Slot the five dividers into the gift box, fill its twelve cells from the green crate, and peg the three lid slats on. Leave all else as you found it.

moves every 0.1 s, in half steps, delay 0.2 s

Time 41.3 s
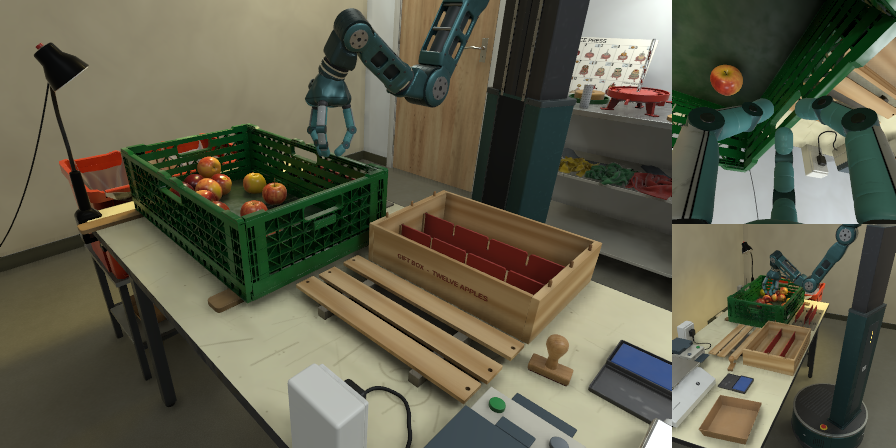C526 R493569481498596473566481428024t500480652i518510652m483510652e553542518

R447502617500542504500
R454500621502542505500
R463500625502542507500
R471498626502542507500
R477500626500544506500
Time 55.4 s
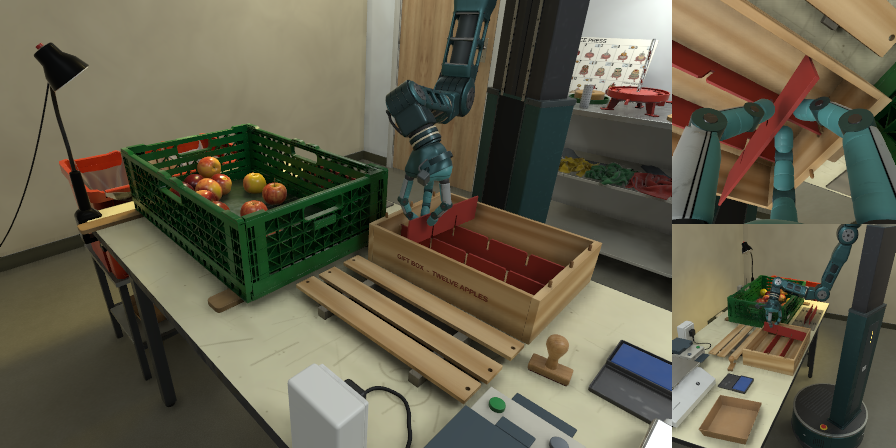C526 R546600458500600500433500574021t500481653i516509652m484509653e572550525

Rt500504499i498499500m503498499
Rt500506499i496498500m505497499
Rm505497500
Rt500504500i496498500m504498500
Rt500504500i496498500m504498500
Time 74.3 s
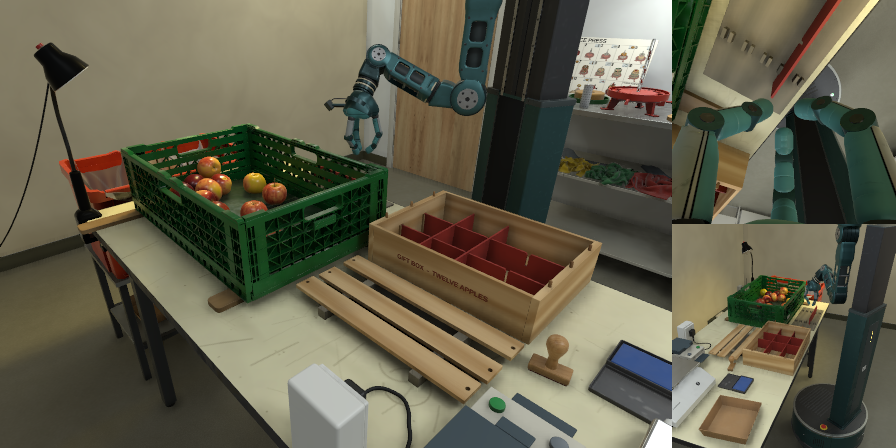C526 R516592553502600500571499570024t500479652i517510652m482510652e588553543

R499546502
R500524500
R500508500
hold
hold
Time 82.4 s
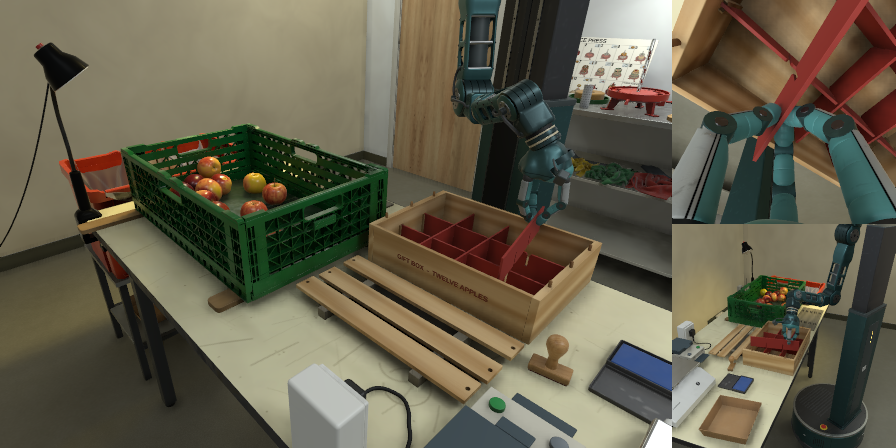C526 R604599454499600498423501564000t500489652i505503651m495503649e587552531

R506516496499512502500
R503526499500504500500
R500538500
R500546500
R500550500
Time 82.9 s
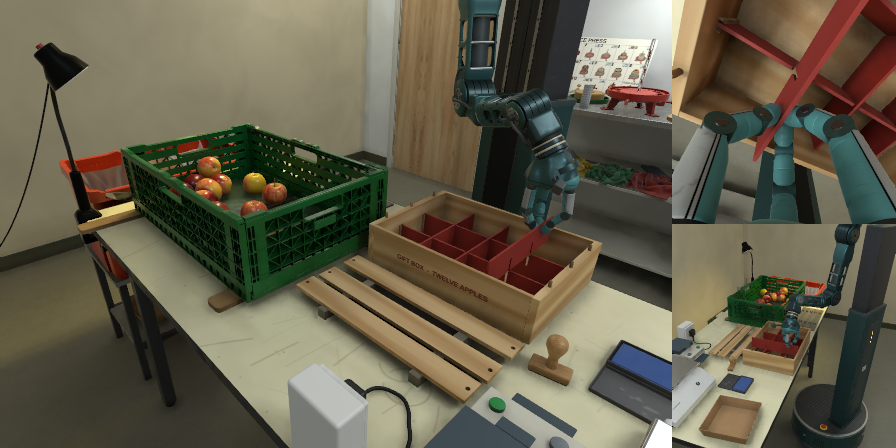C526 R606604452499600498432501574000t500489652i505503651m495503649e587552531

R500548500
R497540501
R500528500
R500514500
hold
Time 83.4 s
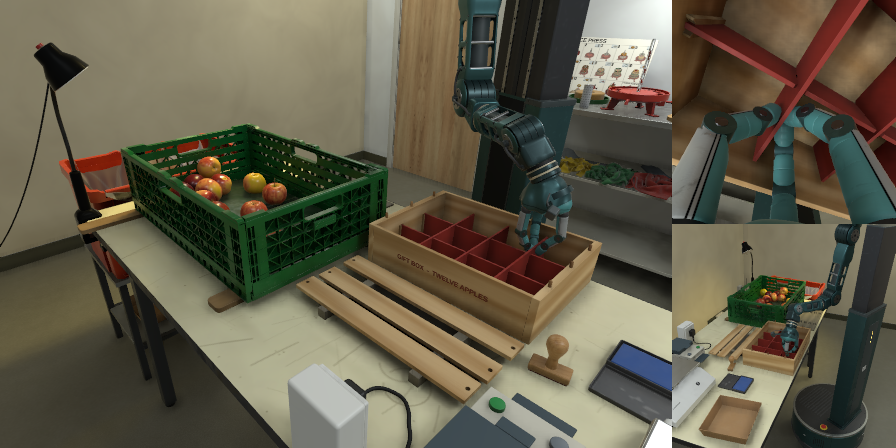C526 R606617452499600498432501573000t500489652i505503651m495503649e587552531

hold
hold
Rt500518490i480489485m518490487
Rt500501500i499500500m501500500
Rt500499500i501500500m499500500
Rt500499500i501501500m499501500
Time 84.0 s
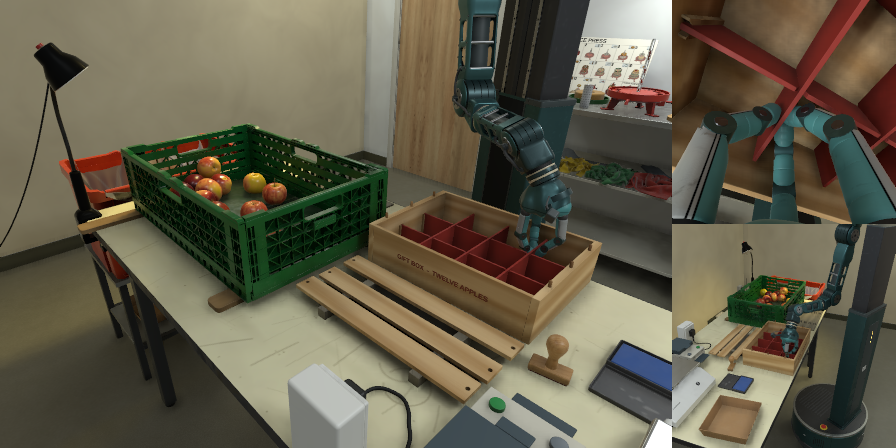C526 R606617452499600498432501573000t500488652i505503651m494503650e587552531

Rt500499499i501501499m499501499
Rm500500499
hold
hold
R500490500t500495499i508504500m495503501
R501476498t500492499i509505500m490506502
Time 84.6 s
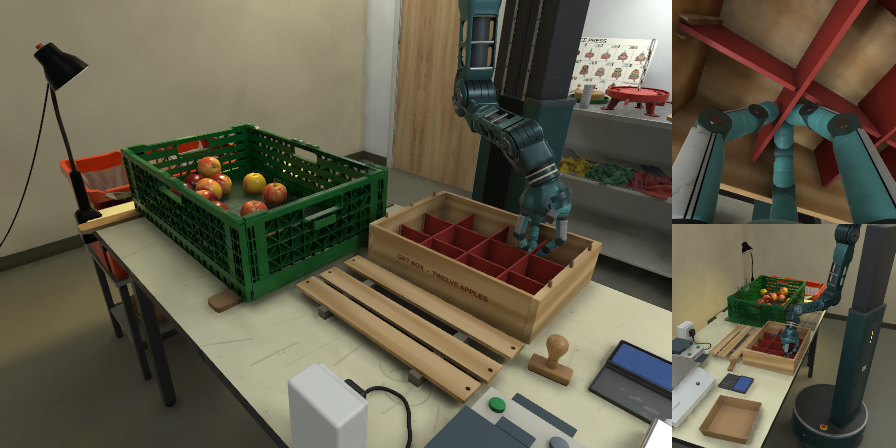C526 R606618452499600498432501573005t500485653i508505651m492504650e587552531

R501456498t500494500i508505501
R501432498t500499501m495503502
R482422497502506501500t500496501i506504501m494504501
R450424490502518501500t500491501i510506501m490506501
R419446482501528503500t500485500i514508500m486508500
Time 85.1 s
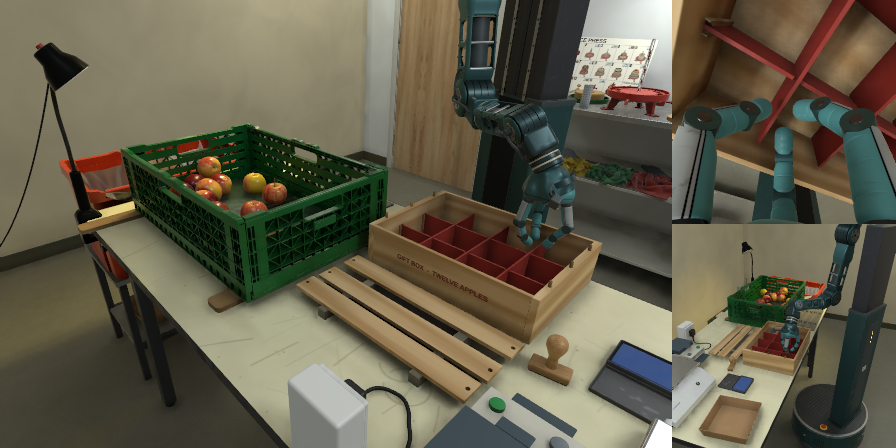C526 R606608452499600498432501573023t500478652i517510652m483510652e587552532

R395476479500536504500t500483500i515509500m485509500
R381494480500540504500t500484499i515509500m485509500
R375496484500538504500
R376488487500538506500
R378480494499538508500t500498500
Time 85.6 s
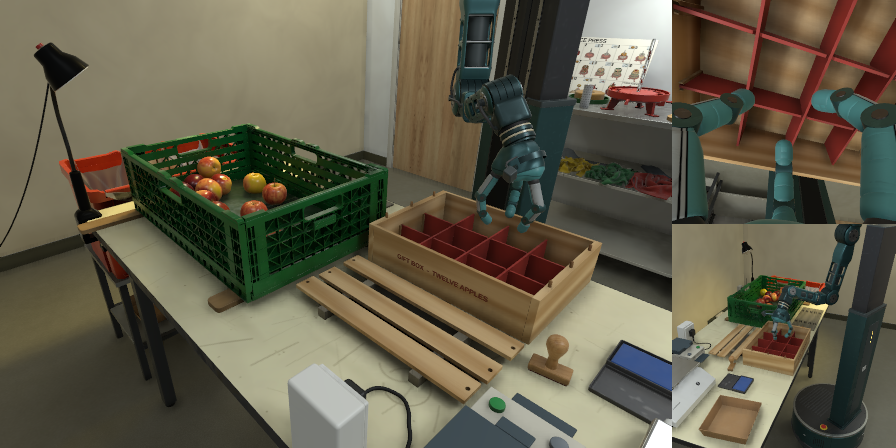C526 R586596448497600499451500587059t500461653i532519653m468519652e584552528

R380470499497536507500
R384458507498534506500
R388448513498532506500
R391444521500532506500
R394444530500534506500
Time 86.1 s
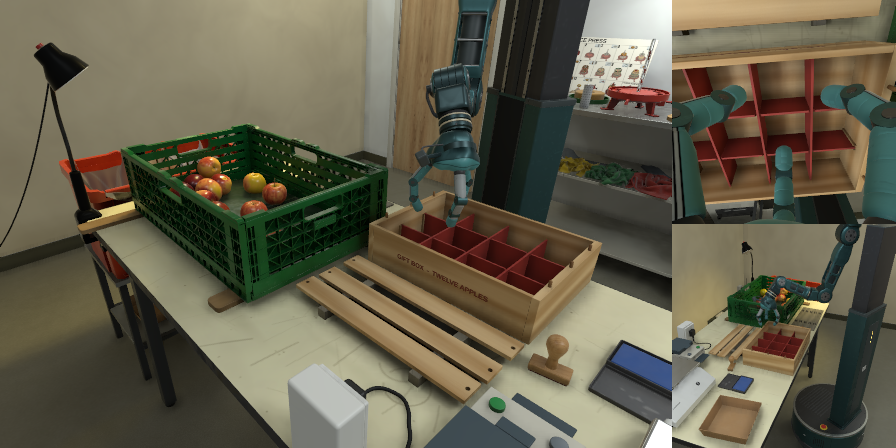C526 R552591446492600499485500599076t500453652i540523653m460523652e577550523

R396444537500534504500
R398450549500534504500
R399460558501534503500
R400472565501534503500
R399484573503536503500
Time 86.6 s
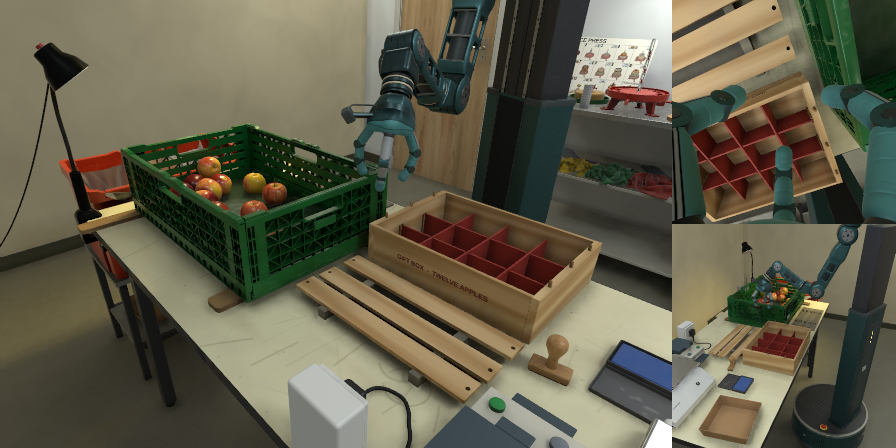C526 R522575455489599501517501599076t500453652i540523653m460523652e566547519

R403496579504536501500
R408506583502536501500
R413514587501534503500
R418520591503534503500
R424522593503532503500
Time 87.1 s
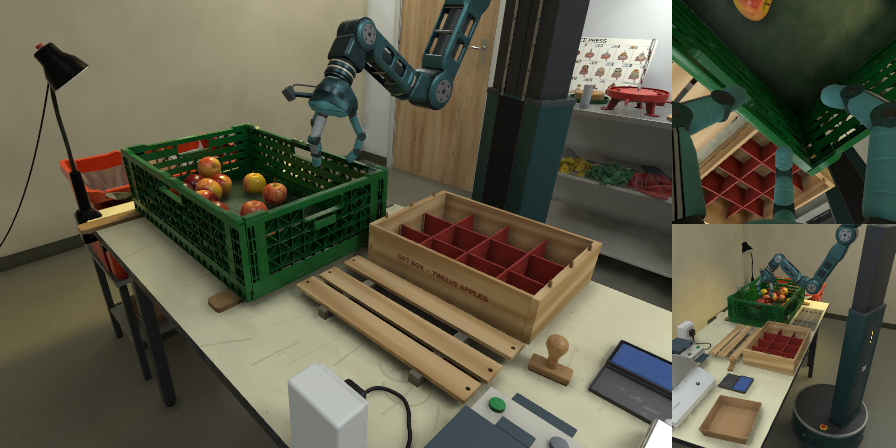C526 R493571477490599507552500585076t500453652i540523653m460523652e555545522

R427524596500532504500
R430528599500532504500
R435528602502532505500
R441530604502532505500
R447534606500532504500
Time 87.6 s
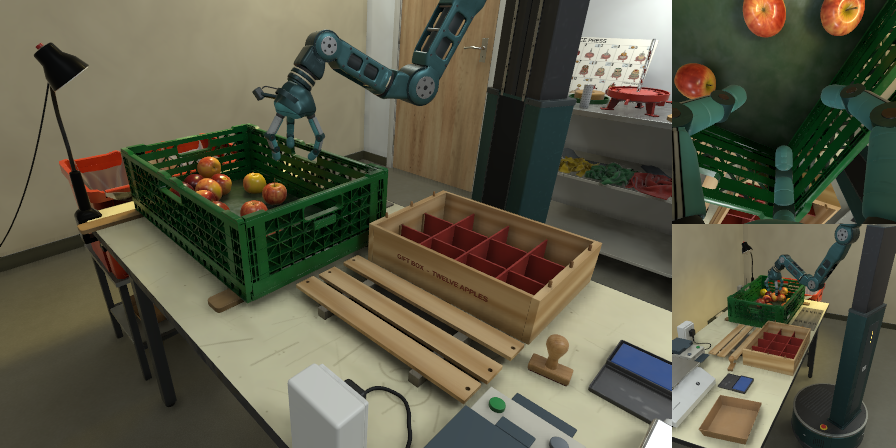C526 R474577501490599511574500567076t500453652i540523653m460523652e549543530

R457546591500526504500
R471564566500518504500
R483566539
R492554516501502503500
R497532503
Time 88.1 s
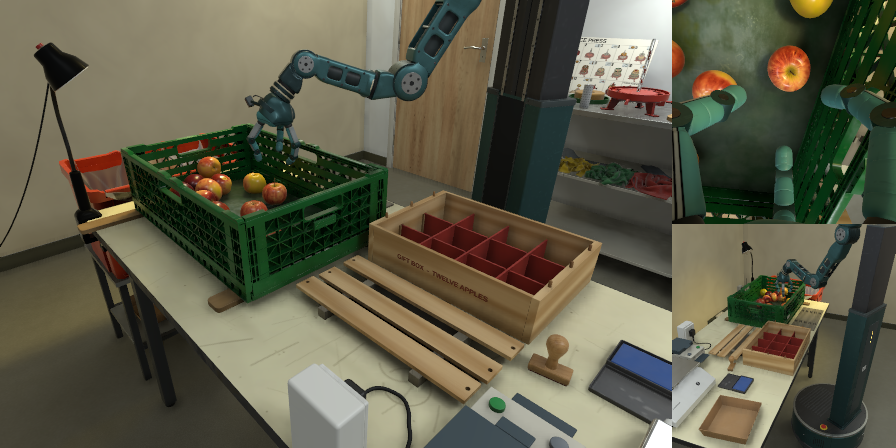C526 R459589529491599514590502543076t500453652i540523653m460523652e545542538

R500514500
R500502500500500500500
hold
hold
R499512502
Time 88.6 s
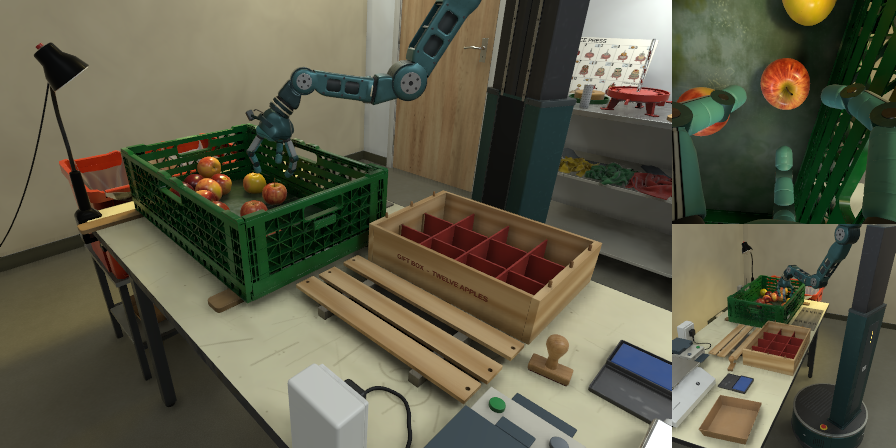C526 R457597532490598514591503542076t500453652i540523653m460523652e545542539

R499526504
R495540507
R492552510
R493556512
R495552509
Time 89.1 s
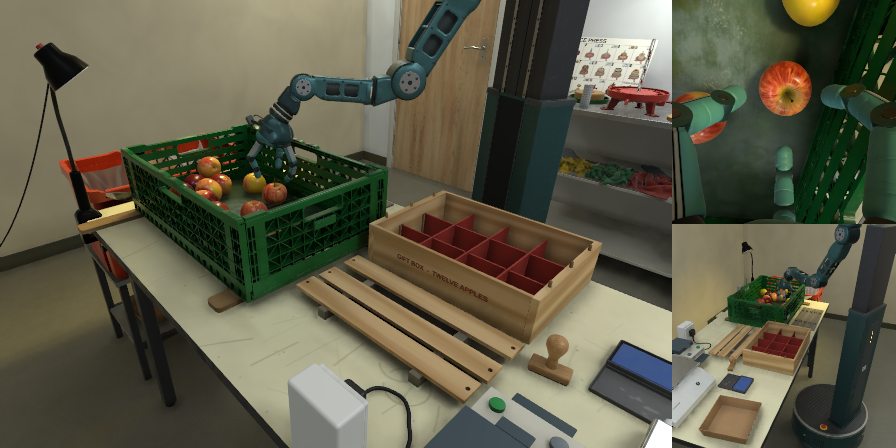C526 R457603533490598514591503542076t500453652i540523653m460523652e544542539

R496542505
R496528505
R499514504
hold
hold
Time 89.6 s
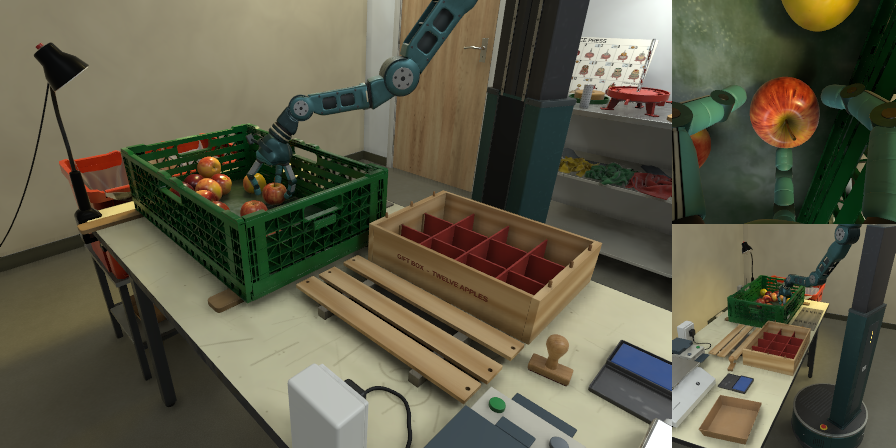C526 R455615535490598514591503542076t500453652i540523653m460523652e540539540

Rt500503500i497499500m502499500
Rt500505500i496497500m504498500
Rt500505500
Rt500505500i495497500m504498500
Rt500505500i495497500m504498500
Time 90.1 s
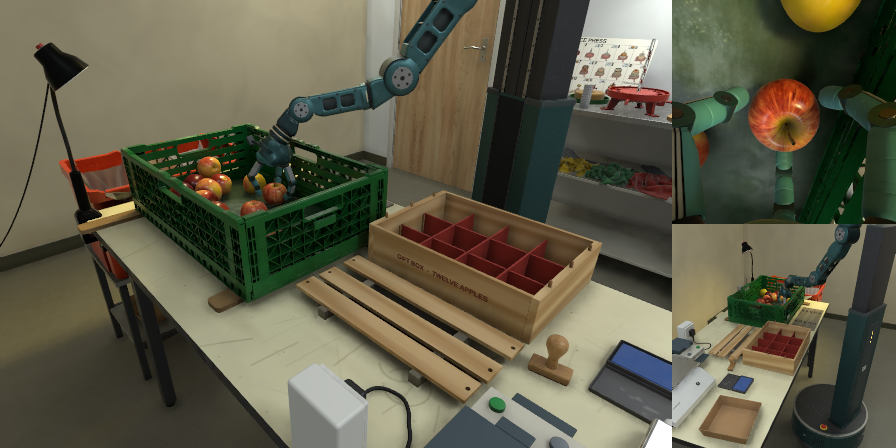C526 R455616535490598514591503542070t500457652i538522653m462522652e540540540

Rt500505500i499499500m499500500
Rt500505499i493496498m507496498
Rt500510497i485492495m515491496
Rt500515495i479488492m522487493
Ri480489493m520488494
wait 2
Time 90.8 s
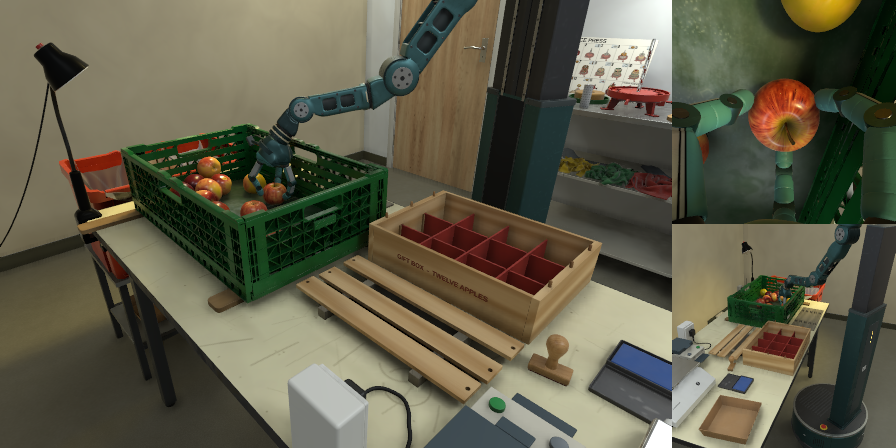C526 R455616535490598514591503542062t500461652i534520652m465520652e540540540

R501482498
R501464496
R502446490500498500500
R504432478500496500500
R510436446500488500500
R514448413499480497500
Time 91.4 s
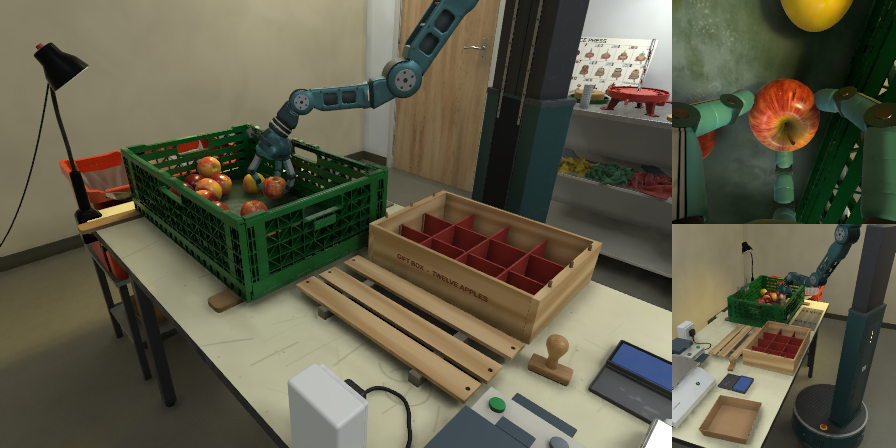C526 R456609534490598514590503542062t500461652i534520652m465520652e542541540

R521452395500476496500
R528450389499474497500
R539448393497472497500
R548444398498474495500
R552440402498474495500
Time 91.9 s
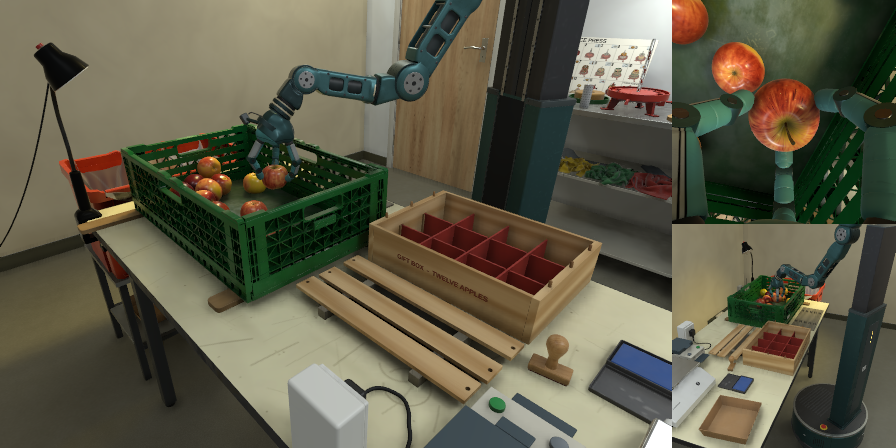C526 R460594511489599512581502558062t500461652i534520652m465520652e545542532

R557436406498476495500
R562434410498476495500
R565434414498476495500
R569438415498476495500
R575444417497476497500
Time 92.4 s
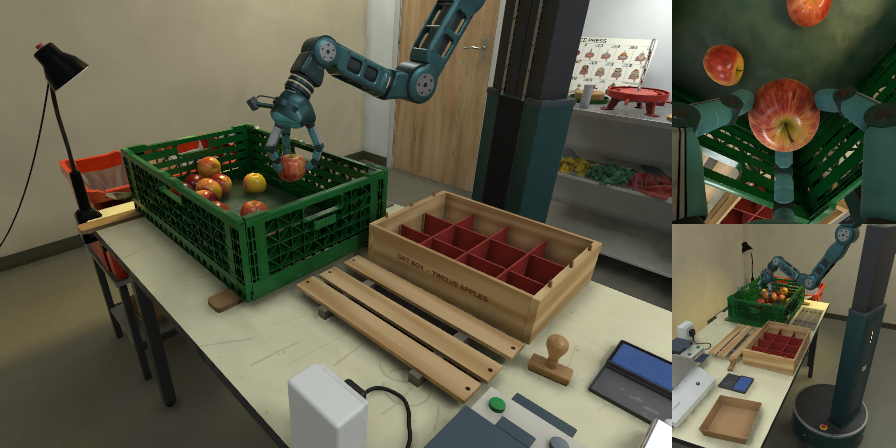C526 R475577484490599508565501576062t500461652i534520652m465520652e547541523

R583456418495474496500
R589470418496472494500
R593490420498470495500
R598506422498470495500
R604520431498470495500
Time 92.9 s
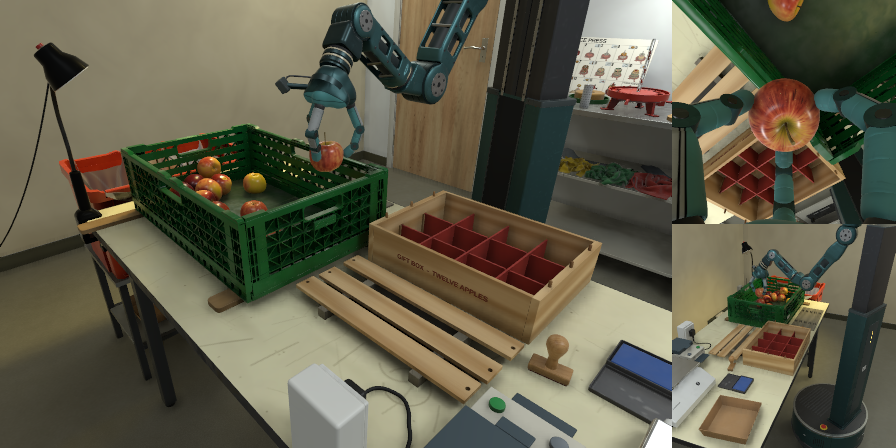C526 R497564461492600503544501590062t500461652i534520652m465520652e552540513

R605526438498470495500
R607528445500470496500
R611528450500470496500
R613528456500470496500
R616528461500470496500
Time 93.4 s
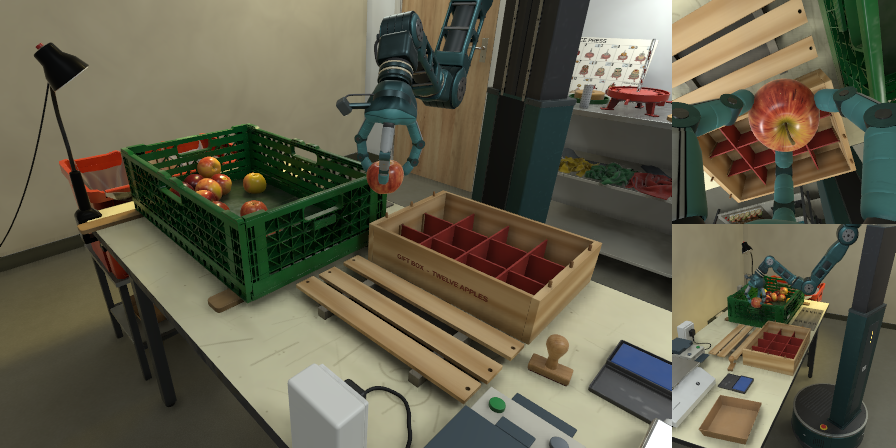C526 R523568443495600500519501598062t500461652i534520652m465520652e563542508

R618528466500468496500i480490494m520489494
R615532473500468496500
R592546484500476496500
R564558490501484498500i480490494m520489494
R534554496501490498500i480490494m520489494
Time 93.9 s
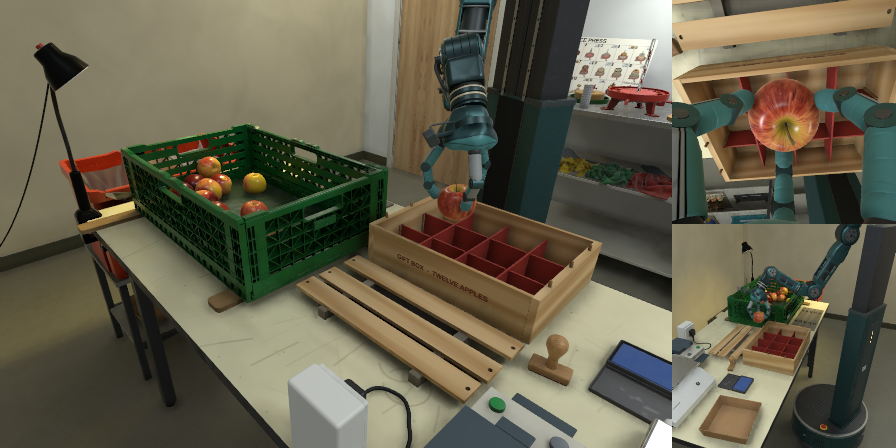C526 R558577431499600500486500599062t500461652i534520652m465520652e574544507

R511542500i480490494m520489494
R500522500498500499500i480490494m520489494
Ri480490494m520489494
Ri480490494m520489494
Ri480490494m520489494
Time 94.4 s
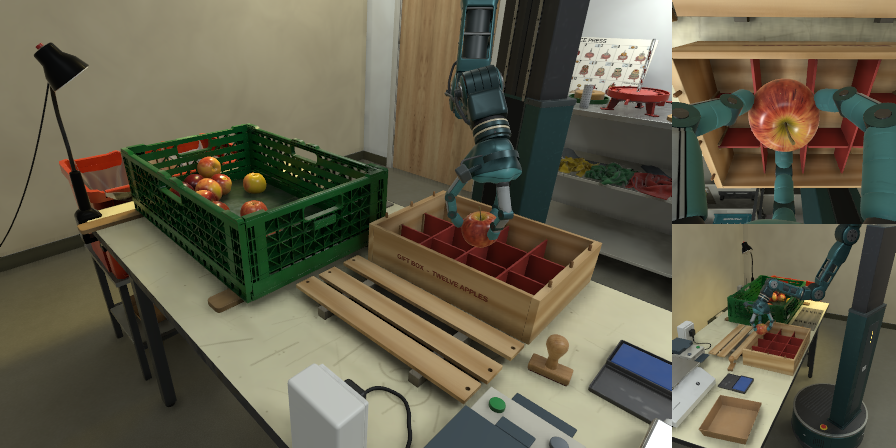C526 R567590429500600500478500598062t500461652i534520652m465520652e578546509

R500502500i480490494m520489494
R500514500i480490494m520489494
R500532500i480490494m520489494
R500554500i480490494m520489494
R499570502i480490494m520489494
